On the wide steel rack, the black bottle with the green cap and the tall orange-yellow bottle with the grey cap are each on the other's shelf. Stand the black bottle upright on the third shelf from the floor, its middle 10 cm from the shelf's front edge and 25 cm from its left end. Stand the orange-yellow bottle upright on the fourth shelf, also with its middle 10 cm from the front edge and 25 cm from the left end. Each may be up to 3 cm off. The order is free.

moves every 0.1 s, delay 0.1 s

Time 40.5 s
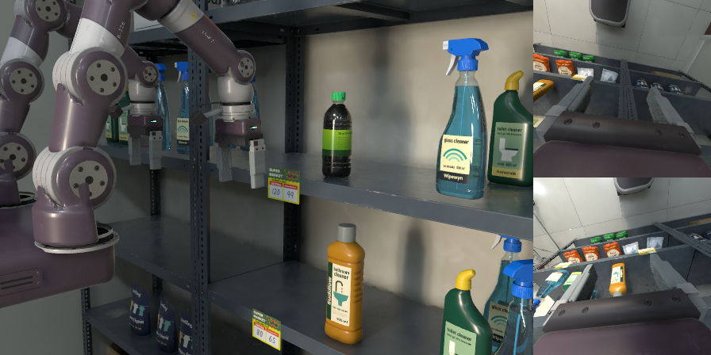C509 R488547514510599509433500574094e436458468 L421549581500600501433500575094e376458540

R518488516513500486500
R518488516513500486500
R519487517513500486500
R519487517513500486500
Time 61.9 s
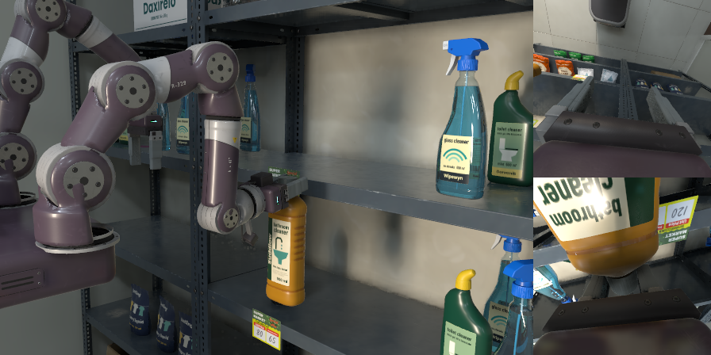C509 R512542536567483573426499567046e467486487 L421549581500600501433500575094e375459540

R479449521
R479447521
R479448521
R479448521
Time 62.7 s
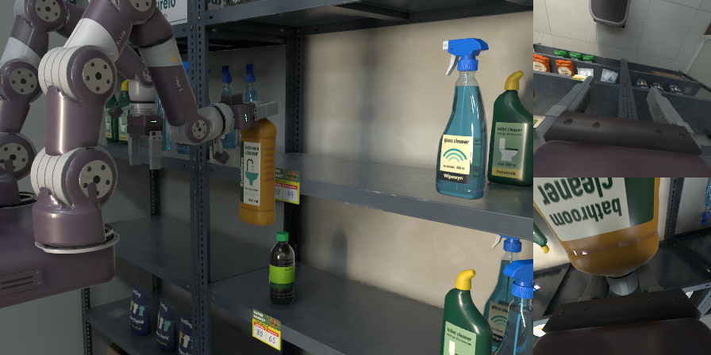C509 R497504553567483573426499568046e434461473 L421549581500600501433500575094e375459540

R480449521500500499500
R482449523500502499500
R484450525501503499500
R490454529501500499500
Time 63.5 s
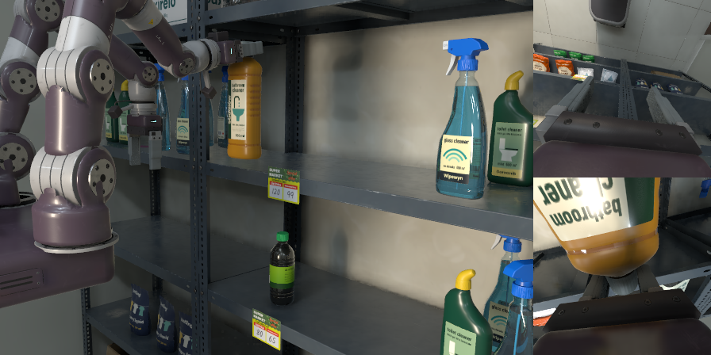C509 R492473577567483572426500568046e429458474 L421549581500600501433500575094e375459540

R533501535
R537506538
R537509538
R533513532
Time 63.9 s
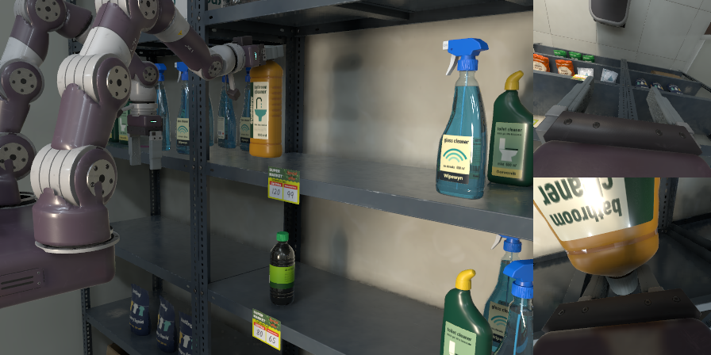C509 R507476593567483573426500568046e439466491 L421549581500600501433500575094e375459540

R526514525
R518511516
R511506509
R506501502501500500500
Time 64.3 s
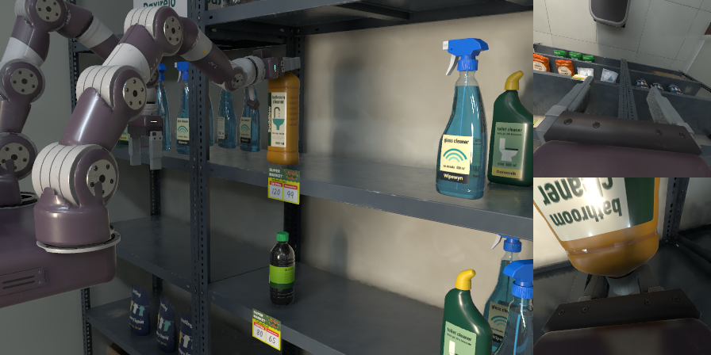C509 R515481603567483573426500568046e445474500 L421549581500600501433500575094e375458540

R502500498
R500499497500500500500
hold
hold
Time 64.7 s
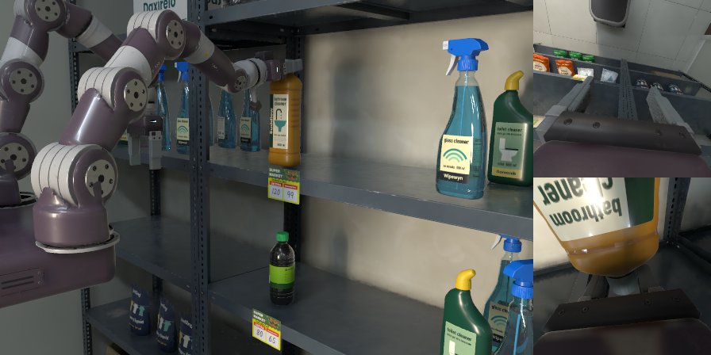C509 R516482603566483573426500567046e446475500 L421549581500600501433500575094e375458540

hold
hold
R499497497
R500497496
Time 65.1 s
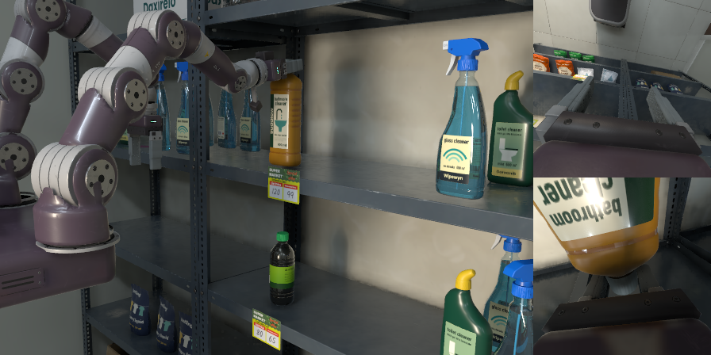C509 R516482603566483573426500567046e446475500 L421549581500600500433500575094e375458540

R500497496
hold
hold
hold
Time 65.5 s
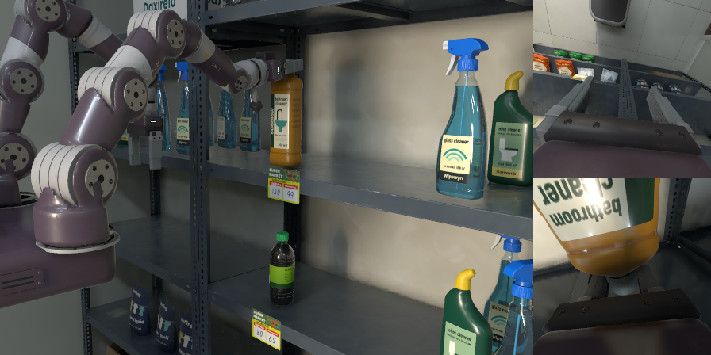C509 R516482602567483573426500568046e446475500 L421549581500600500433500575094e375458540

R498498498
R498500498
R499502498
R499502498
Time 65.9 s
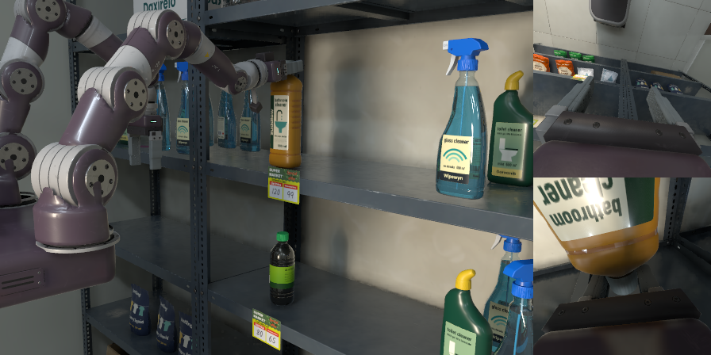C509 R516483602566483573426500567046e446475500 L421549581500600500433500575094e375458540

R499503497
R499503498
R499497498
hold
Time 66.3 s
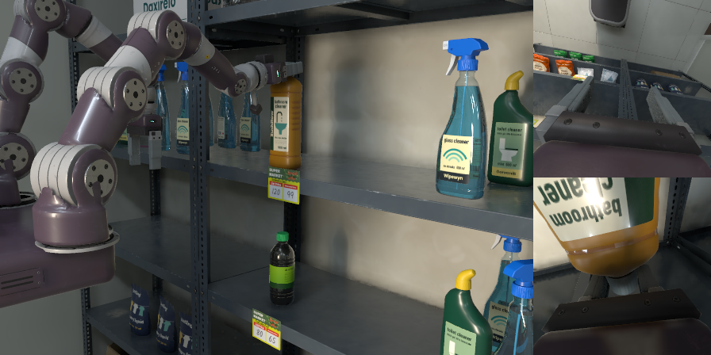C509 R516484602566482573426500568046e446475501 L421549581500600501433500575094e375458540

hold
hold
hold
hold
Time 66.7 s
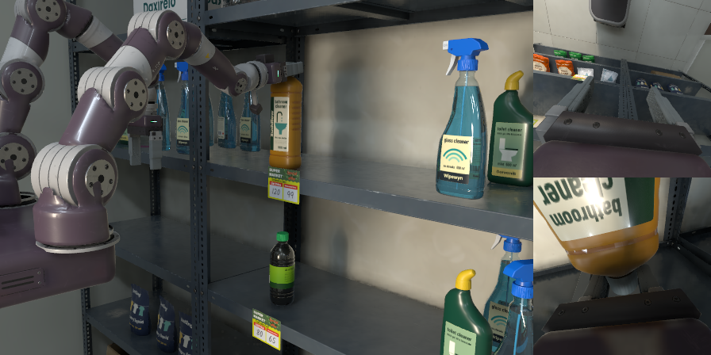C509 R516484602567482573426500568046e446475500 L421549581500600500433500575094e375458540

R499499498500500500534
hold
hold
hold
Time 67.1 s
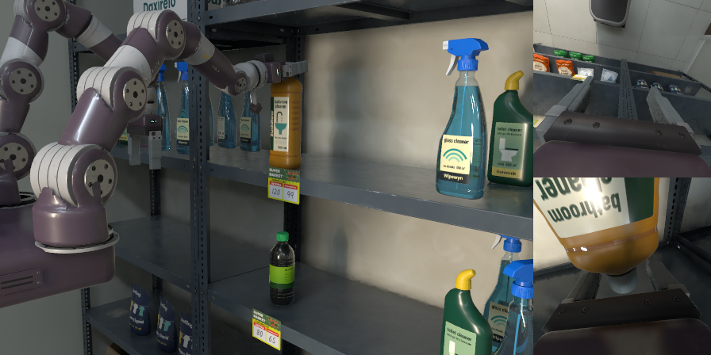C509 R516483602566482573426500568080e446475500 L421548581500600501433500575094e375458540

hold
R500500499
hold
hold
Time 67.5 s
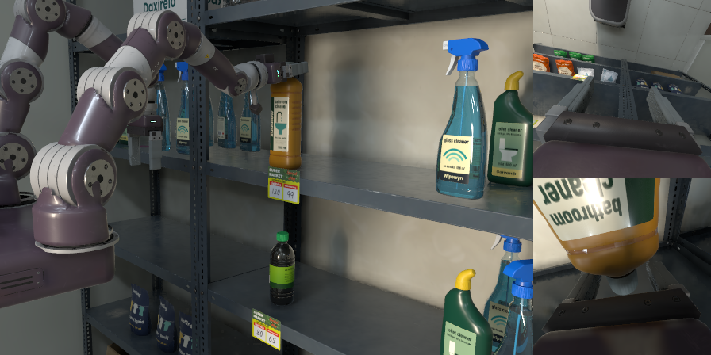C509 R516484602567483573426500568080e446475501 L421549581500600500433500575094e375459540

R492499490500500500514
R484499482
R476498473
R471498468
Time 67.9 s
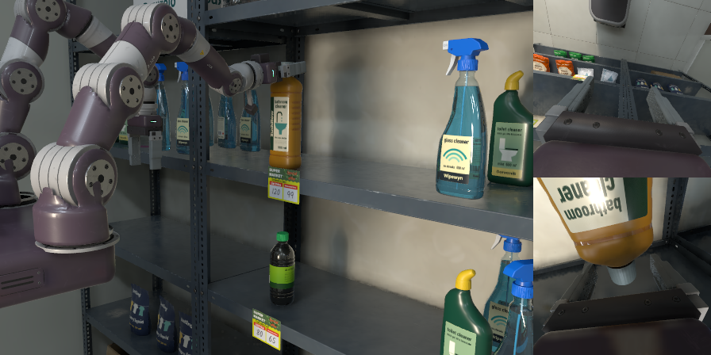C509 R511484596566483573426500567094e442470495 L421549581500600500433500575094e375459540

R467498464
R467499463
R469500465
R472500469
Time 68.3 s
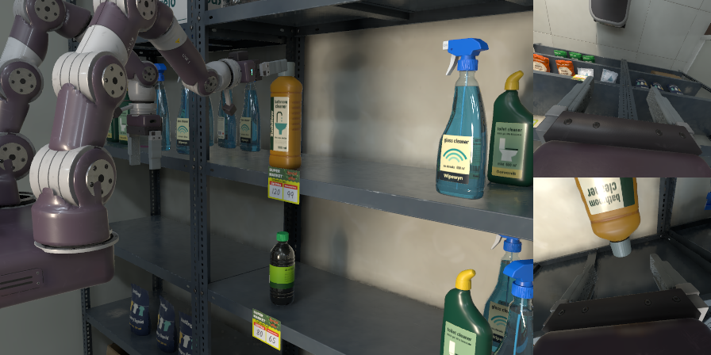C509 R497484582566482573426500567094e434462483 L421549581500600500433500575094e375459540

R479499477
R485499483
R492499491
R497500496
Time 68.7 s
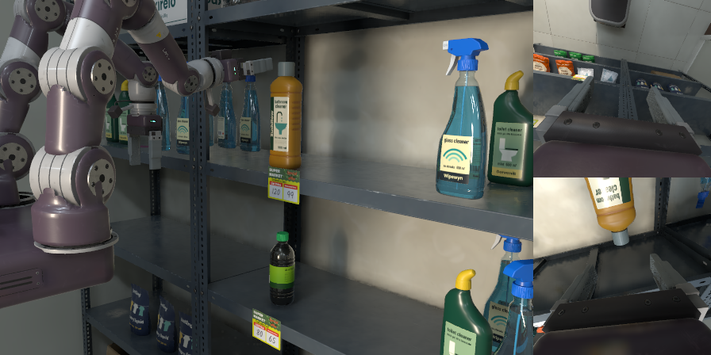C509 R491483574566483573426500567094e430460476 L421549581500600500433500575094e376459540

hold
hold
hold
hold
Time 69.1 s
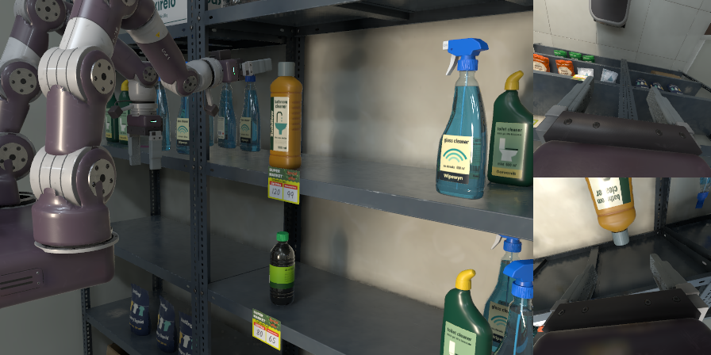C509 R491484575567483573426500568094e430460476 L421549581500600501433500575094e376459540

hold
hold
hold
hold
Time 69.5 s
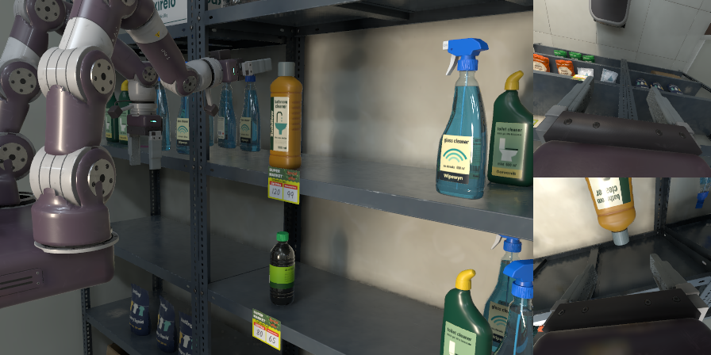C509 R491484574567483573426500568094e430460476 L421549581500600501433500575094e376459540

hold
hold
hold
hold
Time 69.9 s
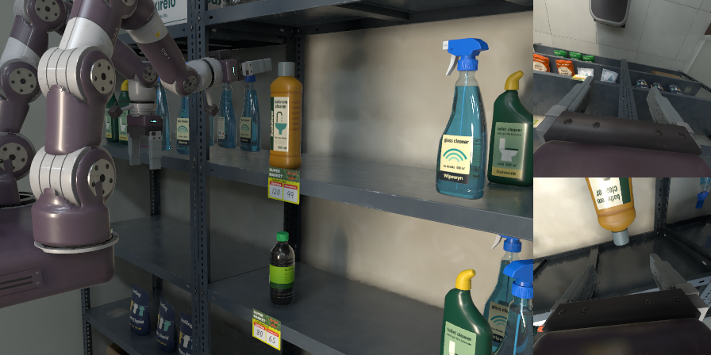C509 R491484575567483573426500568094e430460476 L421549581500600501433500575094e376459540

done
